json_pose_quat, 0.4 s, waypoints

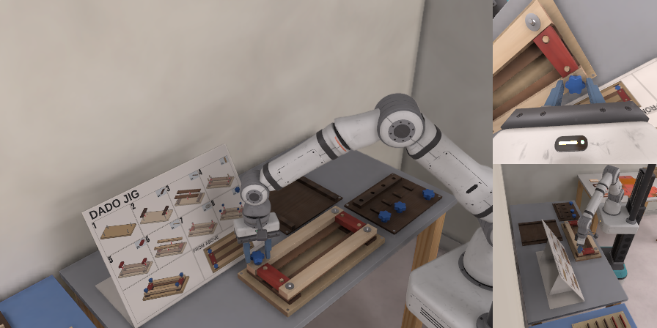R 404 505 928, 0 0 -100, 28 96 0, 44. Base. Camera -525 1032 1922, 73 -40 -55, -50 -87 -4
{"arm": {"position": [0.404, 0.505, 0.928], "rotation": [0.000, 0.142, 0.990, 0.000], "gripper": 0.044}, "base": [0.000, 0.000, 0.000]}

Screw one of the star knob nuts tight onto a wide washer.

{"arm": {"position": [0.404, 0.505, 0.929], "rotation": [0.000, -0.309, 0.951, 0.000]}}
